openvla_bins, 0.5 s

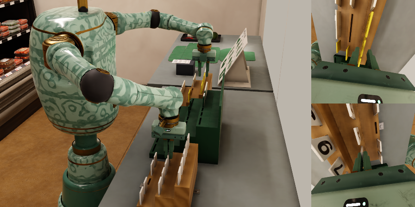R 46 178 1294, 1 92 39, -98 -7 19, 4. L 238 -148 1852, 2 92 39, 98 6 -20, 24. Base. Camera 778, -1 -92 -39

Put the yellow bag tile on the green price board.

128 102 117 128 128 128 0 128 128 128 128 128 128 55 128 128 128
